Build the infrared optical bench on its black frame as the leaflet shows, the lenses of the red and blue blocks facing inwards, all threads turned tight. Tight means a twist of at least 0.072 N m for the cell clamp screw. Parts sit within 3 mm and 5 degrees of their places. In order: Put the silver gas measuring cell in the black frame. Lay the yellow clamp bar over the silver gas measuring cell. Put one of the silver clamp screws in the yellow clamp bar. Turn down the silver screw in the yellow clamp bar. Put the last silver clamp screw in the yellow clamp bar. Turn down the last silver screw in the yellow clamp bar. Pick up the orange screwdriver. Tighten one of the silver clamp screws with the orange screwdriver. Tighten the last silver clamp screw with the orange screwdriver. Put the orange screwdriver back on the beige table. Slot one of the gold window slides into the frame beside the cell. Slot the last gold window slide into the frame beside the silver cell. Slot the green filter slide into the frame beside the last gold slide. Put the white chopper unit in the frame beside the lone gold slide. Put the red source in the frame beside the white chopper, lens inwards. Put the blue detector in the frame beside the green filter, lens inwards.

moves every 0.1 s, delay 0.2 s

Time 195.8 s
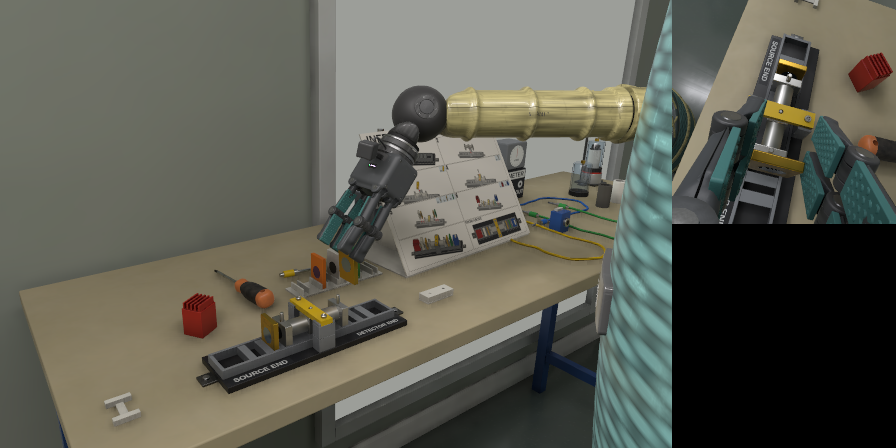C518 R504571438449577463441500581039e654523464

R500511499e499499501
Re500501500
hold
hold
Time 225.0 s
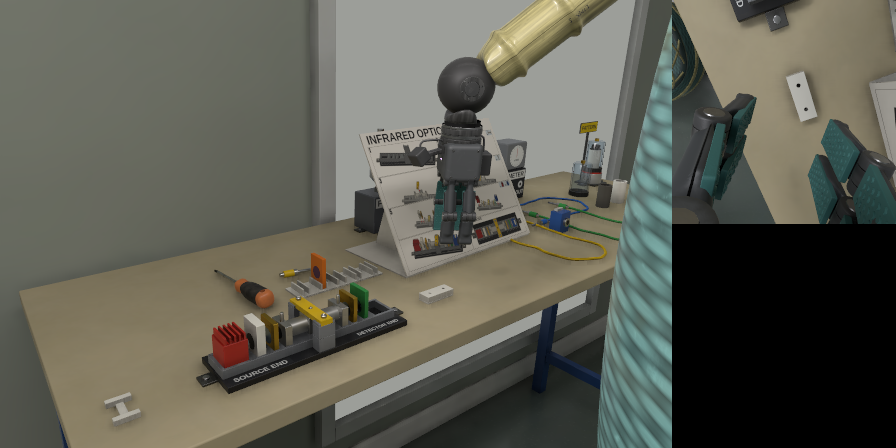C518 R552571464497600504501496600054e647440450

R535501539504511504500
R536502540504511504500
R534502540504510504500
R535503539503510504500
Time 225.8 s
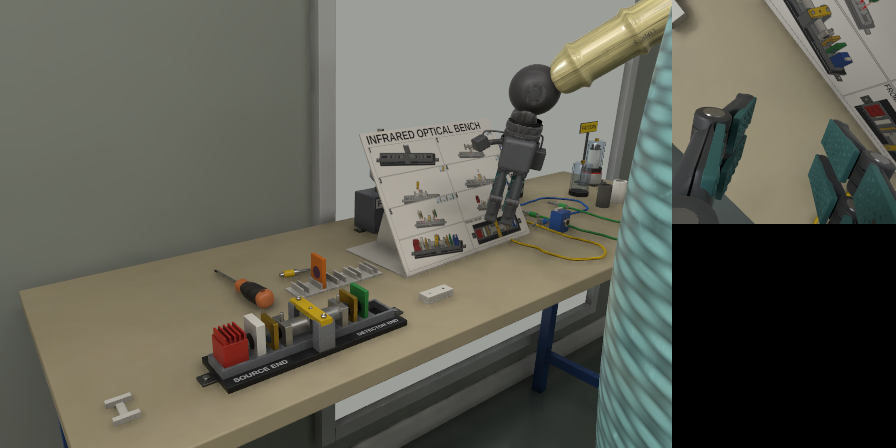C518 R582574500487598515532490594054e679452444

R534502540503510505500
R535502540503510505500
R534502539503510505500
R534501538503510505500
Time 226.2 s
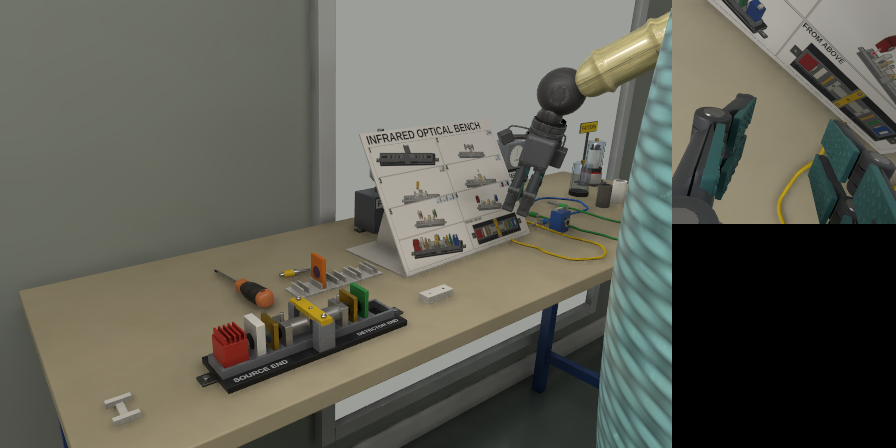C518 R597574518483596521548489587054e689460441

R534501538503510506500
R534501539502510506500
R534501539502510506500
R534502540503509506500
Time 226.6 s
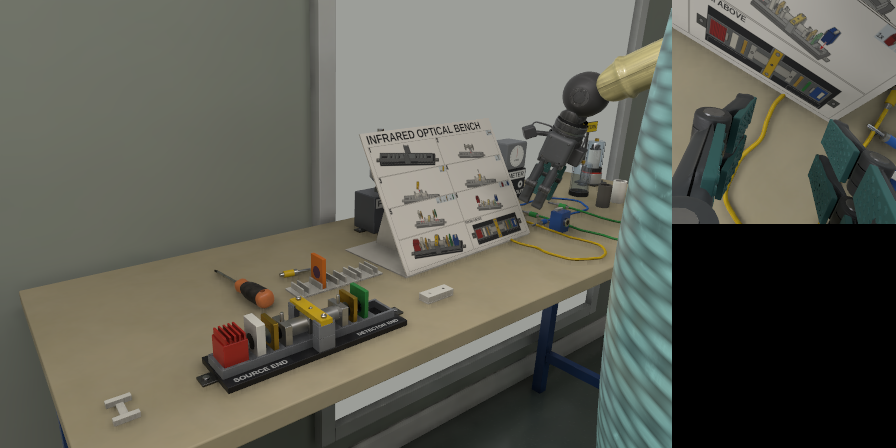C518 R612575536478594527561491579054e696468439

R534502539502509506500
R534503538502510506500
R530505535502509506500
R520514523502506504500
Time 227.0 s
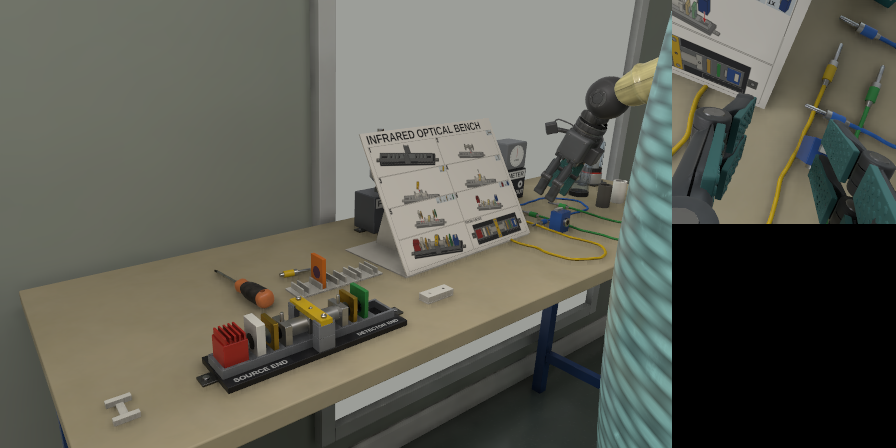C518 R627577554474591532572497569054e698476440

R509520511502503502500
R501514503
hold
hold
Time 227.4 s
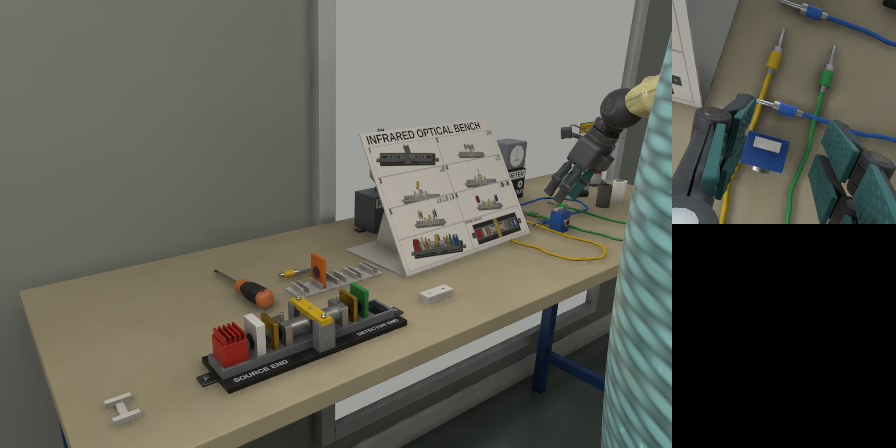C518 R638583565471588536579501562054e696482442

hold
hold
hold
R494497495
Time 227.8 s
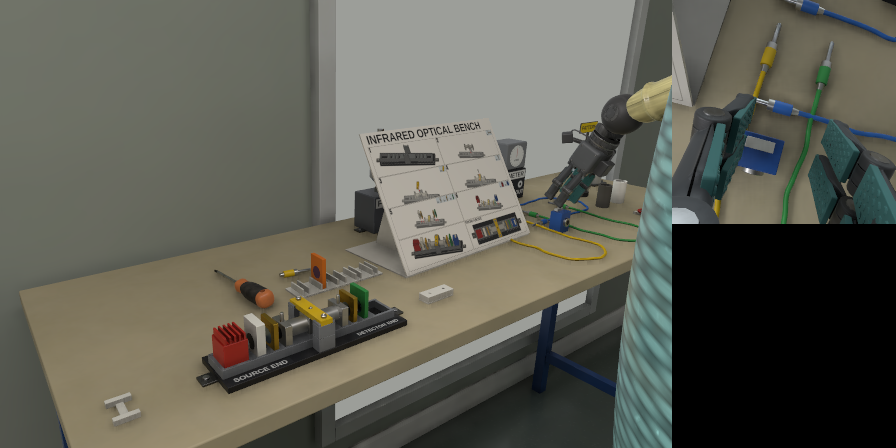C518 R638584566470588537579501561054e696481442

R494496494
R494496494
R494498494
hold
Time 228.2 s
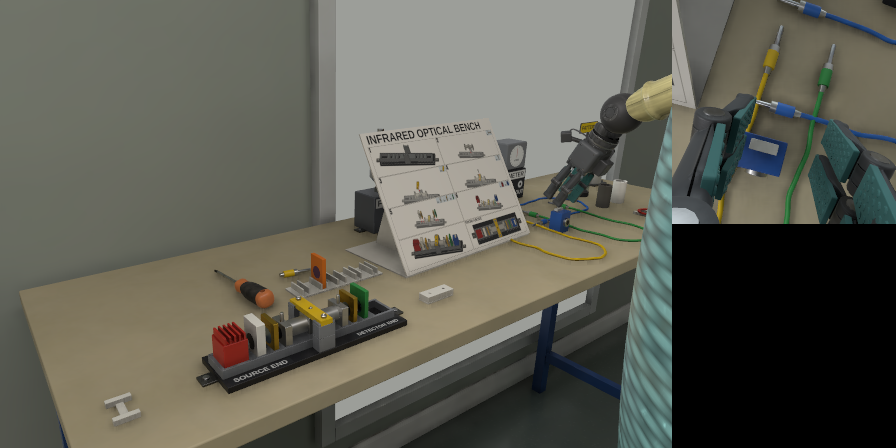C518 R637584565471588537579500562054e696479442

hold
hold
hold
hold
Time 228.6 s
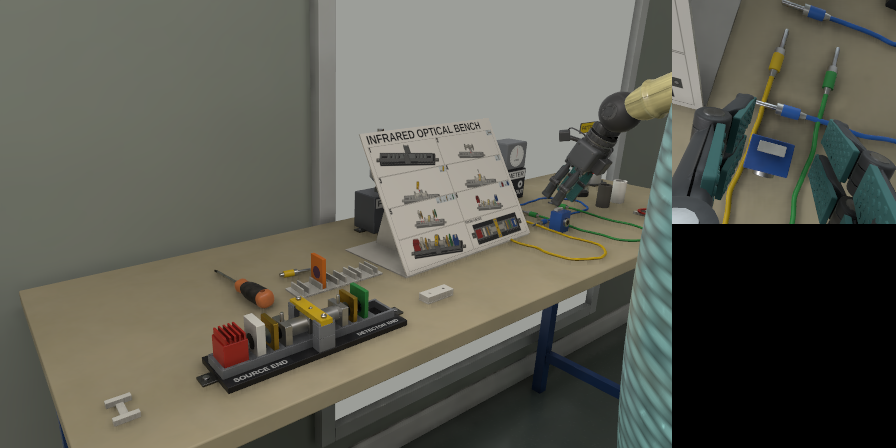C518 R636583564471588537579500562054e696479441

hold
hold
hold
hold
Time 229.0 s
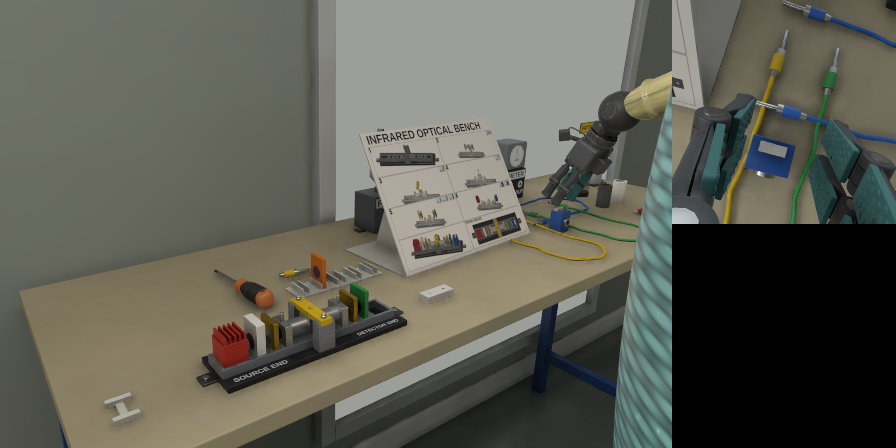C518 R636583564471588537579500562054e696479442

hold
hold
hold
hold
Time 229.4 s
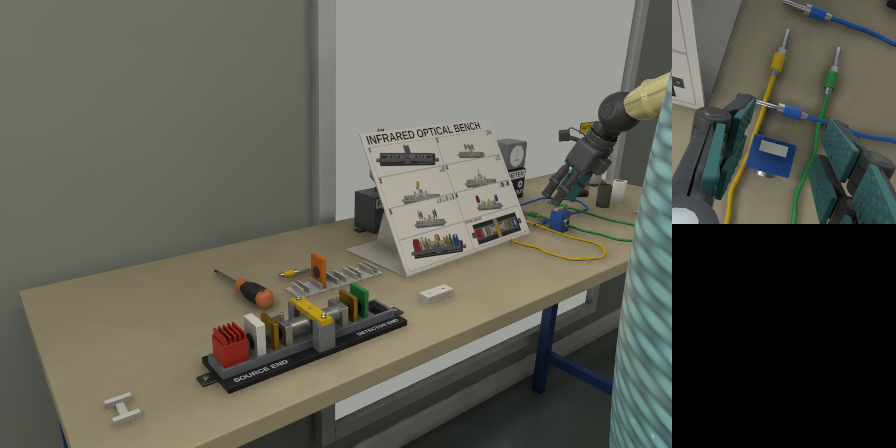C518 R636583564471588537579500562054e696480442

hold
hold
hold
hold
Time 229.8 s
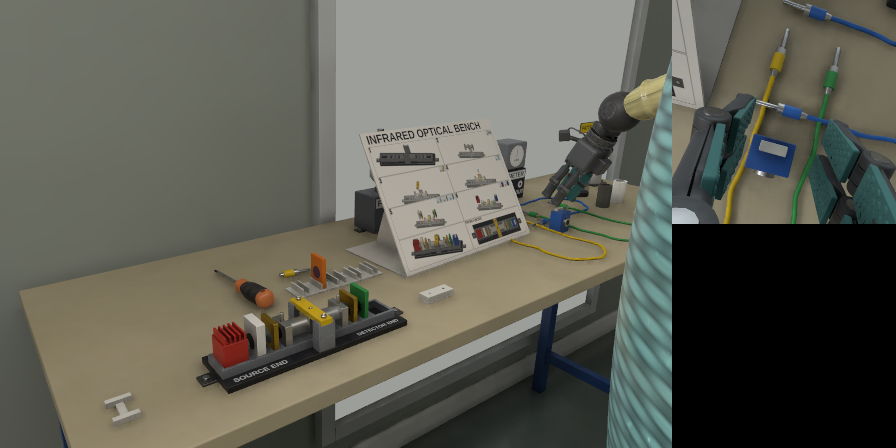C518 R636583564471588537579500562054e696480442

hold
hold
hold
hold
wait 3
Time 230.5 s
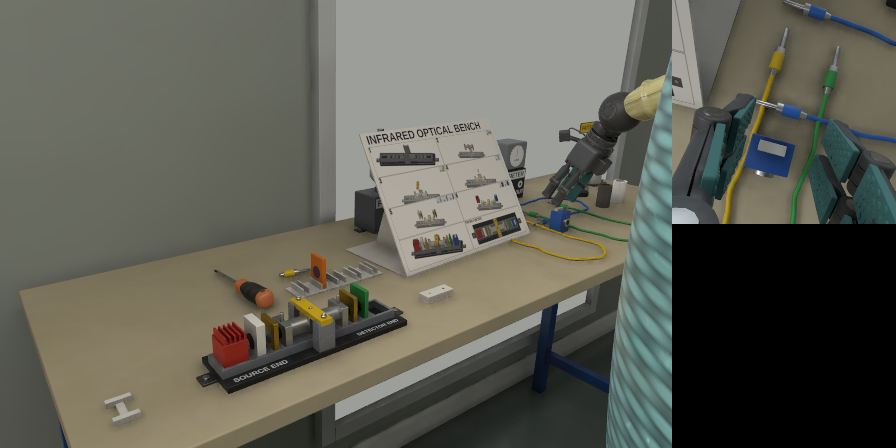C518 R636583564471588537579500562054e696480442

R495508498
R493516497
R494520498499500499500
R497518498
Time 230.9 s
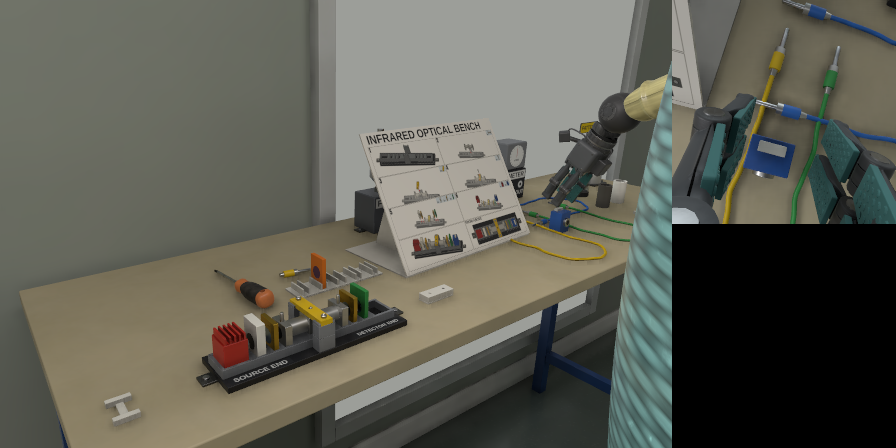C518 R636585564471588537579500562054e696481442

R499512497500500500500
R500506497
R499502498
hold
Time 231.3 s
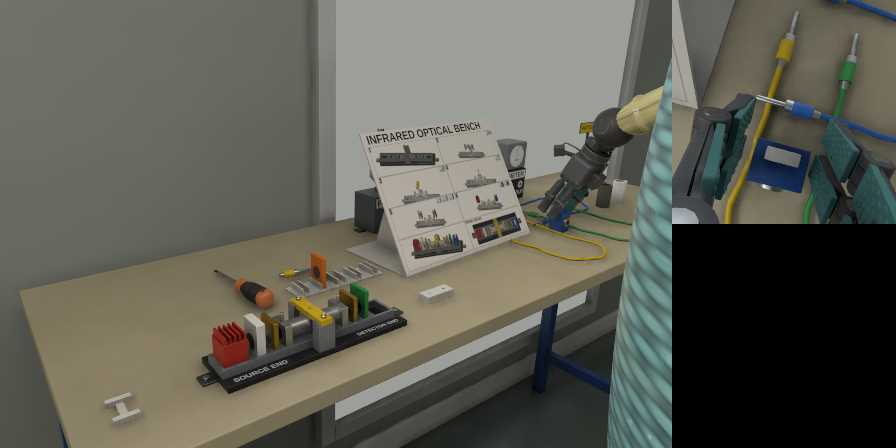C518 R635592564471589536579500562054e693483445

hold
R499499498500500500478
hold
hold
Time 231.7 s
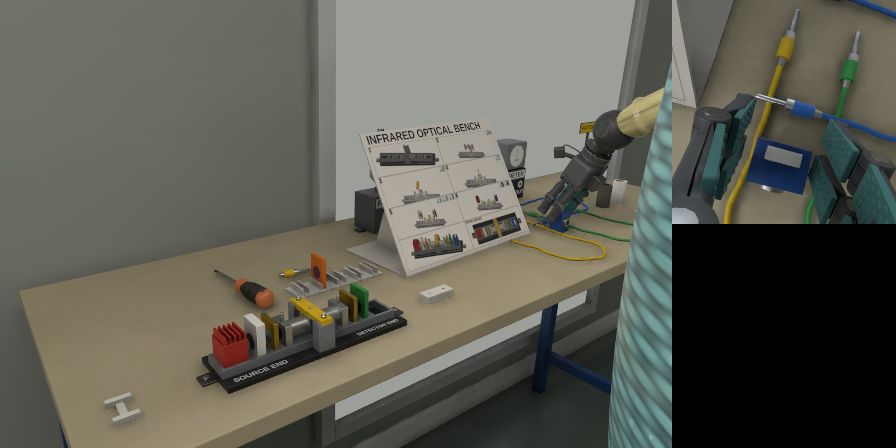C518 R635593564471588536579500562054e693483445

hold
hold
hold
hold
R499500499
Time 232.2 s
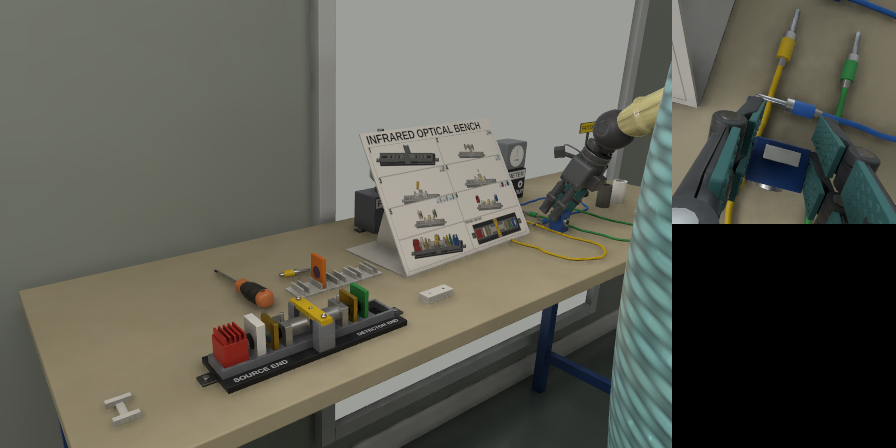C518 R635593564471588536579501562039e693483445

R501501500
R502501500
R503502500
hold
R501502499
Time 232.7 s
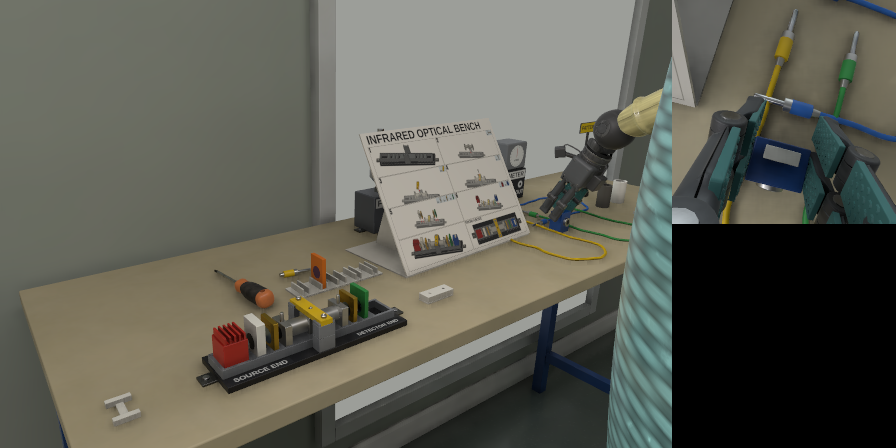C518 R635593564471588536579501562039e693484445

hold
hold
hold
hold
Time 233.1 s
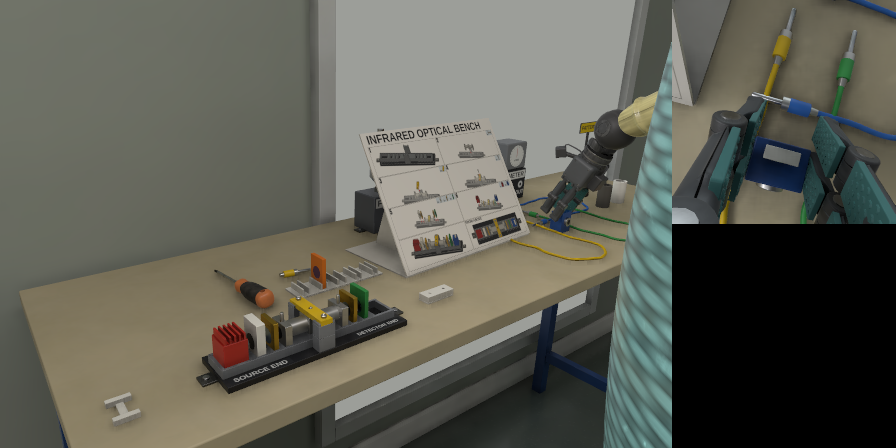C518 R635593565471588537579501562039e693484445

hold
hold
hold
hold
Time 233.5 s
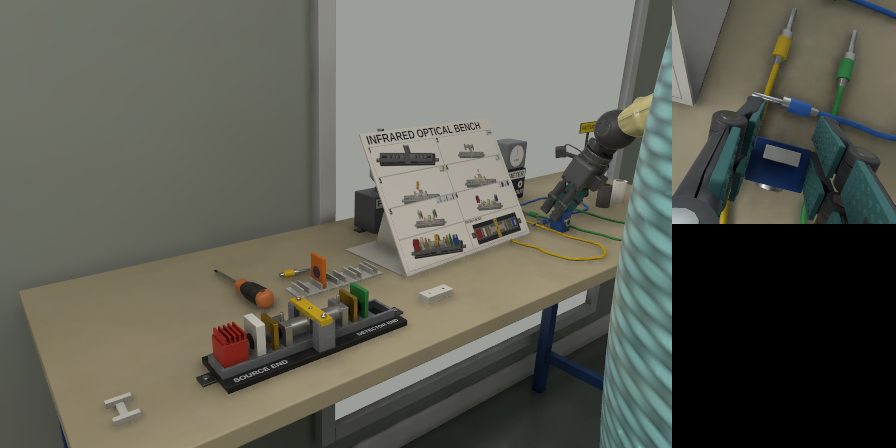C518 R635593564471588537579500562039e693485445

hold
hold
hold
hold
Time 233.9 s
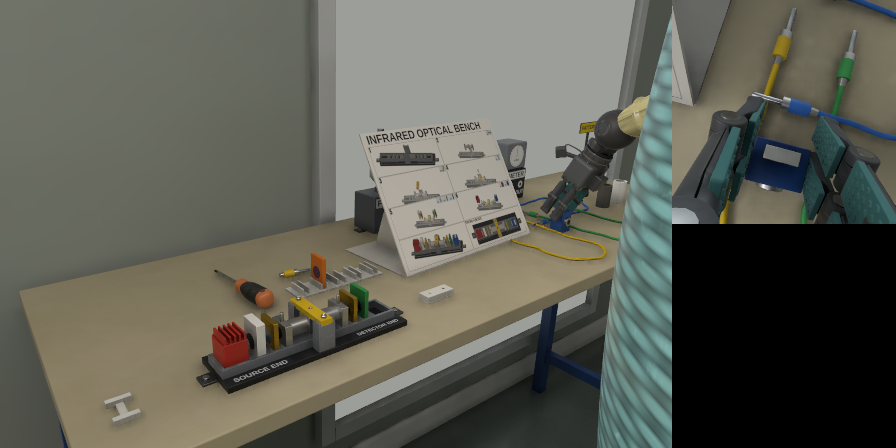C518 R635593564471588537579501562039e693485445

R499486498e501490498
R497471494500501499500e507484493
R489466482498505499500e515485486
R481472467497509499500e517485484
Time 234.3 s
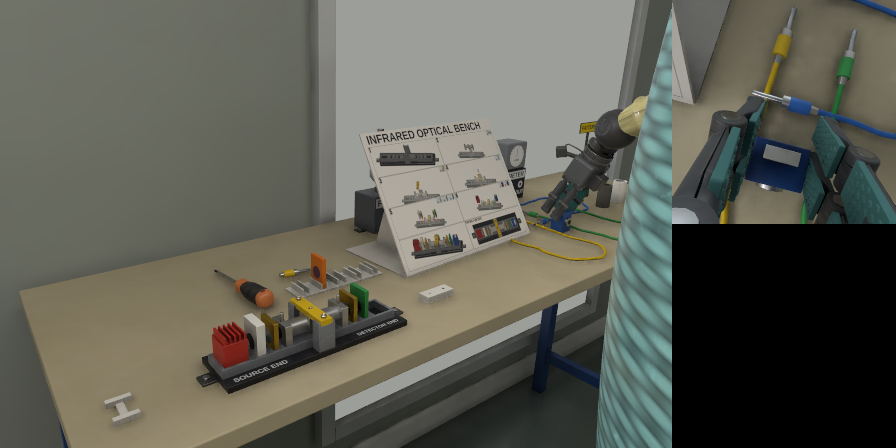C518 R636592564471588536579501562039e694484444

R473480459497511499500e513483486
R469487454496512499500e507482490
R467491450495513499500e502480493
R466492450496513499500e495474496
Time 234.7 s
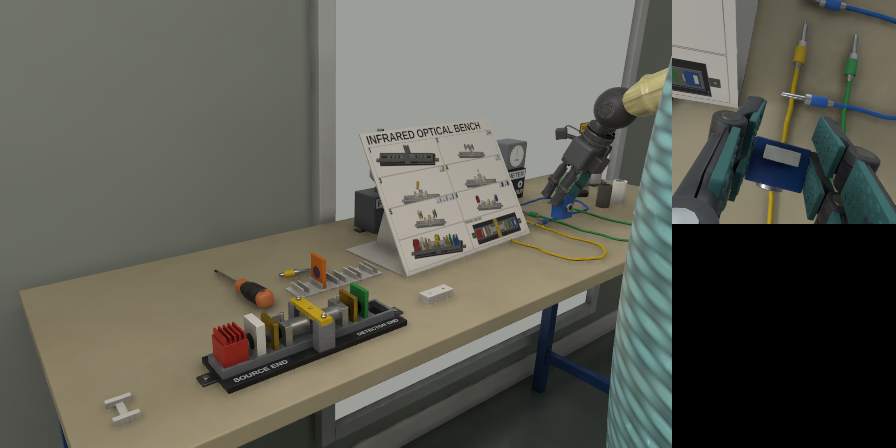C518 R630580553476590537585502552039e700476438

R465492450496513498500
R465493451496514498500
R464495453497515498500
R462496455497516499500
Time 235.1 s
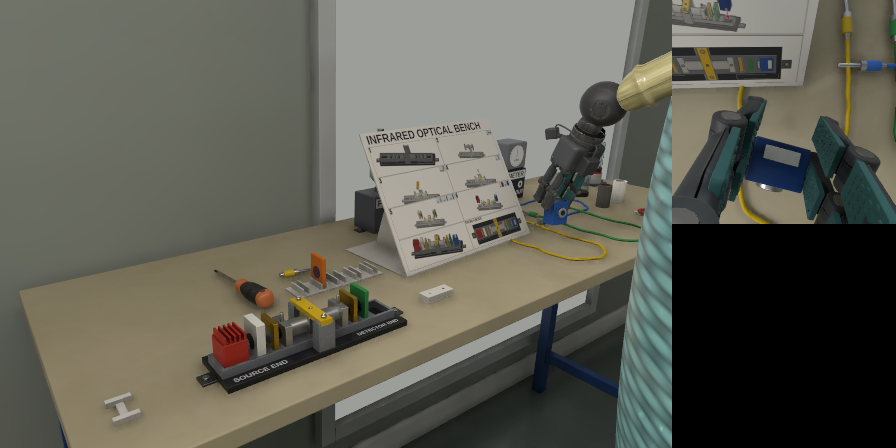C518 R619578533484592536594503534039e697463436

R461497459497516499500
R461499461497516499500
R462500463498517498500
R463501465498517499500
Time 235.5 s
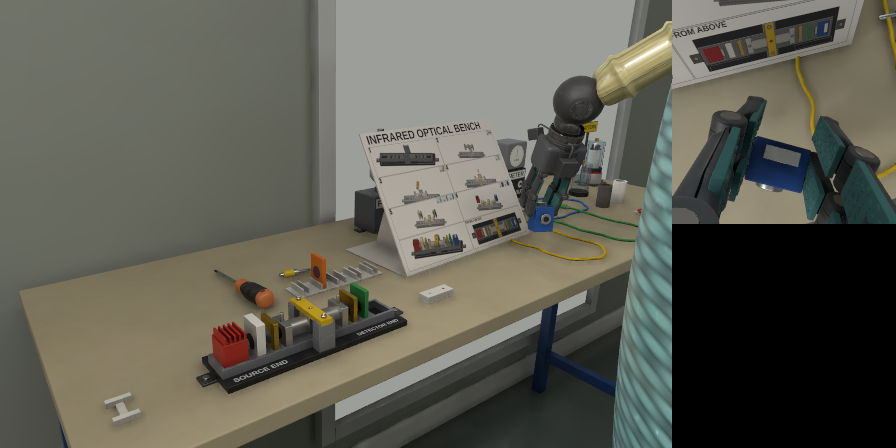C518 R603576514494594535599502511039e687452439

R464501468499517499500
R465502470499518499500
R464503471500518499500
R458501469501518499500
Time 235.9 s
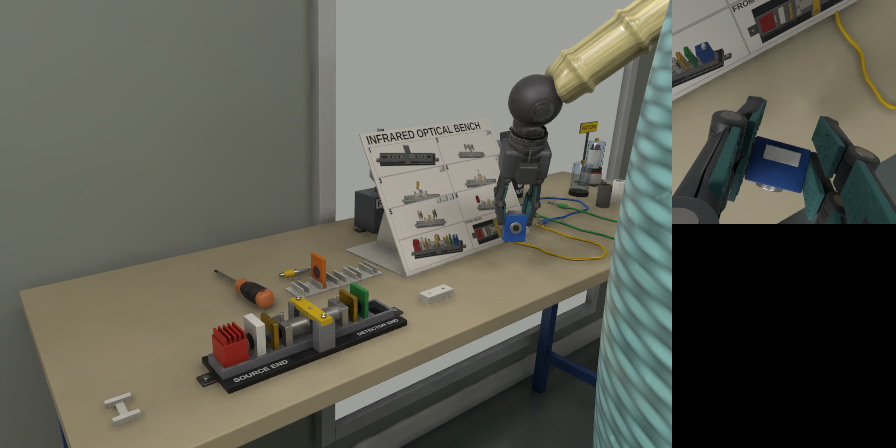C518 R585575497506594534599499484039e669445445

R454499468502518498500
R453499467502518498500
R454499468502518498500
R456500470503518498500
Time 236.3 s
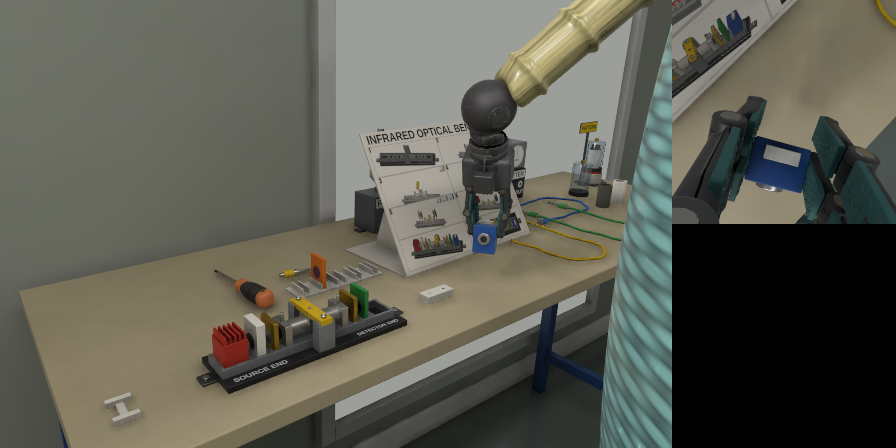C518 R568576484517593531590498457039e644440450

R459501472503518498500
R458501471504518498500
R457500471504515498500
R460502472504512498500
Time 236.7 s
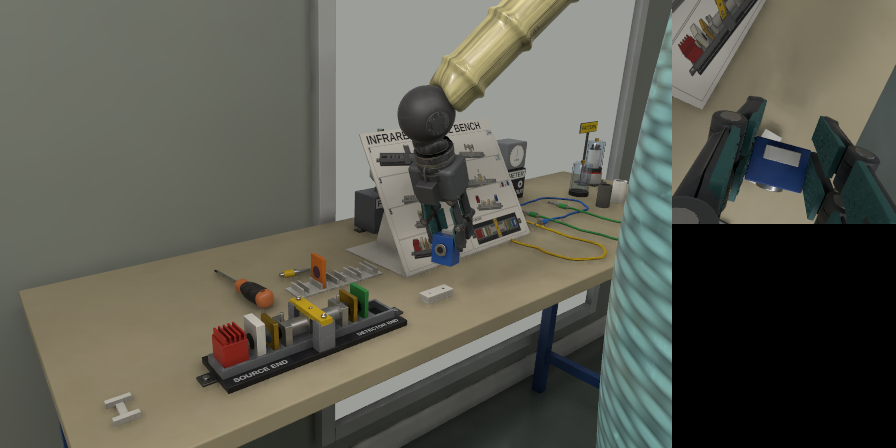C518 R549576470529591529575497434039e617438452

R468504477502508499500
R474506480501505500500
R476508483
R478511484
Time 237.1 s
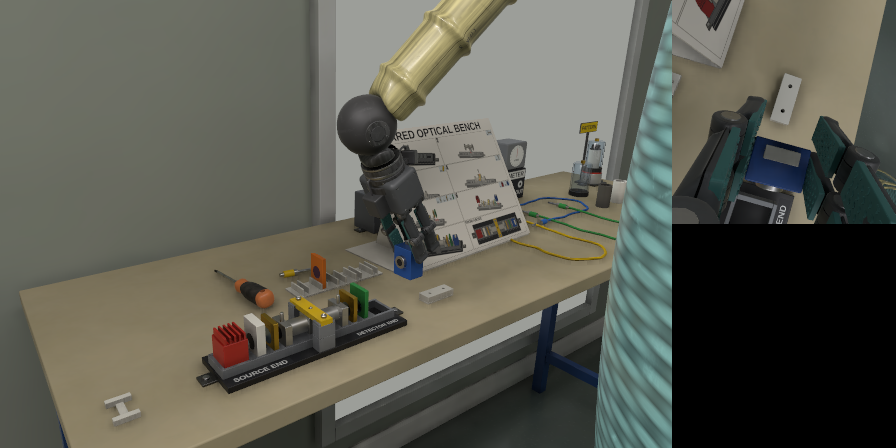C518 R532578458538588528561499421039e594440449

R483514488e482513501
R491515493
R497511497
hold
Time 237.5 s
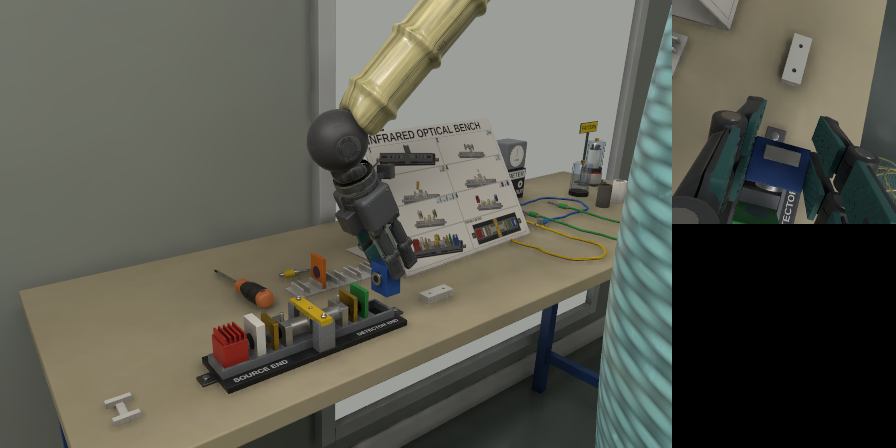C518 R523582451538588528560500420039e583444448

hold
hold
hold
hold
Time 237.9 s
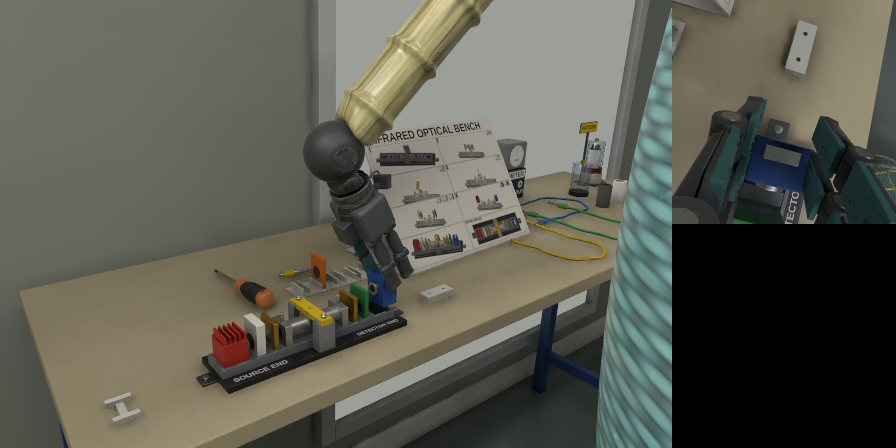C518 R522585451538588528560500420039e581446449

R500499501
R501499502
hold
hold
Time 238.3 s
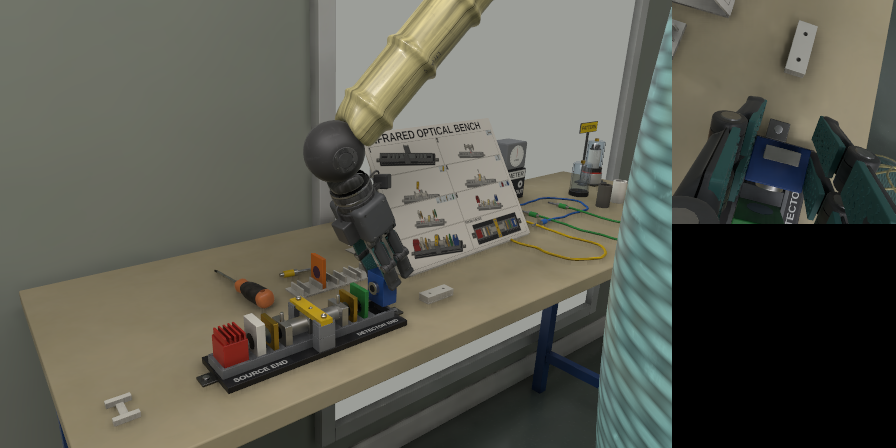C518 R522585451538588528560500420039e581446449

hold
hold
R494501494
R489503489
